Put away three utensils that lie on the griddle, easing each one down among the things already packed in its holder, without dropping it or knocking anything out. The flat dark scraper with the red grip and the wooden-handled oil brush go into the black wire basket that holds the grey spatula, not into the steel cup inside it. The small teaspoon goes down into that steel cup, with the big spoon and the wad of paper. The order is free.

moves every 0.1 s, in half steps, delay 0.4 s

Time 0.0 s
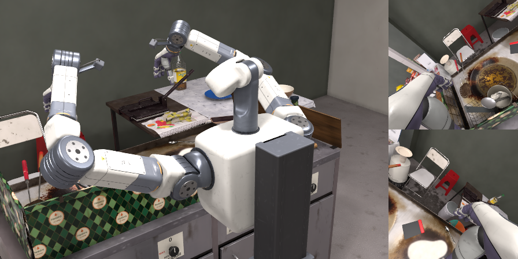C524 R466644702500600500444500583096t515488623i521606624m504606625r487607622l472604602e553635681 L400634588500600500556500417096t515512623i521394624m504394625r487393622l472396602e423624495

hold
R500496500 L500496500
R500486500e500486500 L500486500e500486500
R500472500e500472500 L500472500e500472500
R500460500e500460500 L500460500e500460500
R501452498e499454498 L500452500e502454501
R501448498e499452498 L500448500e503450503
R500454500e498456499 L500454500e502456501
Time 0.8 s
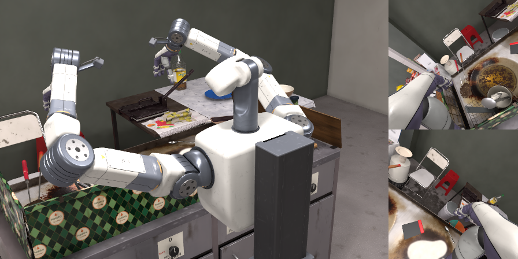C524 R466642702500600500444500583096t515488623i521606624m504606625r487607622l472604602e553634681 L400632588500600500556500417096t515512623i521394624m504394625r487393622l472396602e423623495

R499456502e500458500 L500458500e500458500
R499458502e500458500 L500460500e500460500
R500462500e502460501 L500462500e500462500
R500462500e500462500 L500460500e500460500
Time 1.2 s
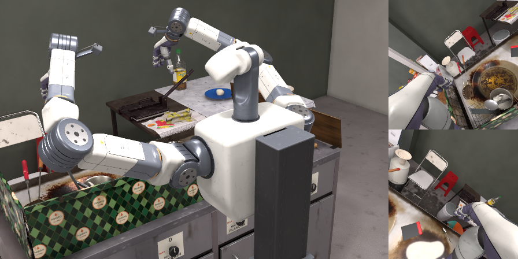C524 R466632702500600500444500583096t515488623i521606624m504606625r487607622l472604602e553625681 L400622588500600500556500417096t515512623i521394624m504394625r487393622l472396602e424613495

R500460500e500460500 L500460500e500460500
R500460500e500460500 L500460500e500460500
R500460500e500460500 L500460500e498460499
R500460500e499460502 L500460500e498460499
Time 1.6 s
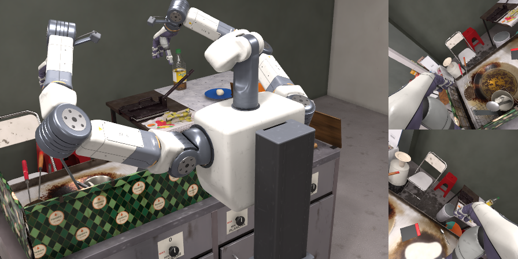C524 R466623702500600500444500583096t515488623i521606624m504606625r487607622l472604602e553616680 L400614588500600500556500417096t515512623i521394624m504394625r487393622l472396602e424604495

R500458500e502458501 L500458500e498458499
R500460500e502458501 L500460500e500460500
R500468500e503464503 L500468500e499466498
R500482500e503476503 L500482500e497478497
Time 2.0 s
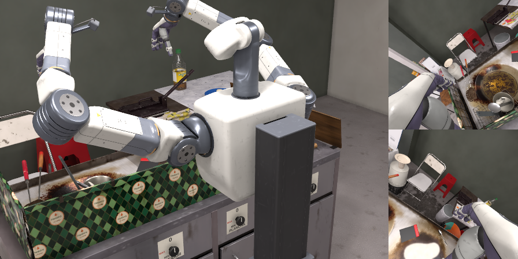C524 R466614702500600500444500583096t515488623i521606624m504606625r487607622l472604602e553608680 L400605588500600500556500417096t515512623i521394624m504394625r487393622l472396602e424596495

Re501492502
hold
hold
hold
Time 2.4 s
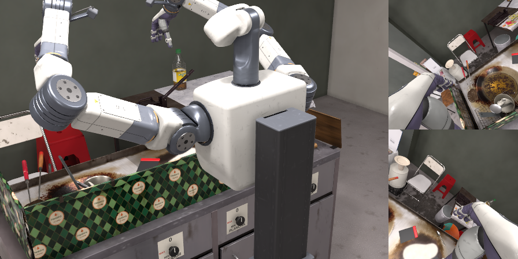C524 R466607702500600500444500583096t515488623i521606624m504606625r487607622l472604602e553599681 L400598588500600500556500417096t515512623i521394624m504394625r487393622l472396602e423588495

hold
hold
B500498495
B500495487
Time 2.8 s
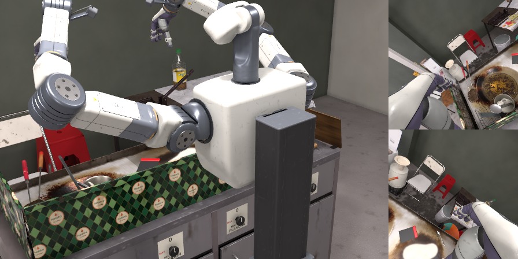C524 R466607702500600500444500583096t515488623i521606624m504606625r487607622l472604602e553598681 L399598588500600500556500417096t515512623i521394624m504394625r487393622l472396602e423587495

B500492476
B500489466
B501485456
B501482448
R503500503 B502480440
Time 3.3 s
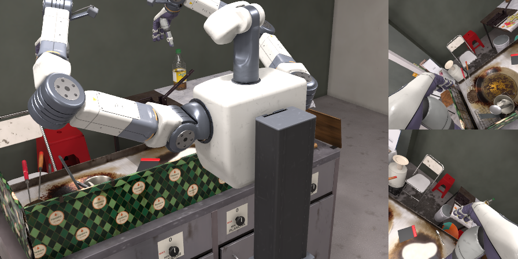C524 R469607703500600500445500584096t515488623i521606624m504606625r487607622l472604602e556598681 L400598590500600500555500416096t515512623i521394624m504394625r487393622l472396602e423587497

B503478434
B504477429
B506477425
B508476421
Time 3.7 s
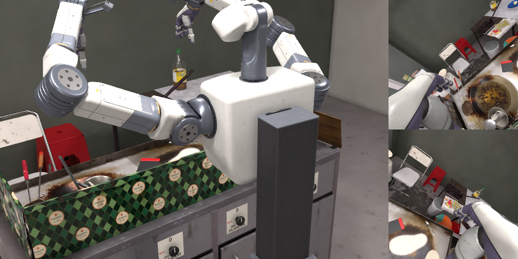C524 R493607715500600500456500590096t515488623i521606624m504606625r487607622l472604602e577598682 L411598611500600500544500410096t515512623i521394624m504394625r487393622l472396602e421587516

B509477420
B509478420
B510480421
B511482424
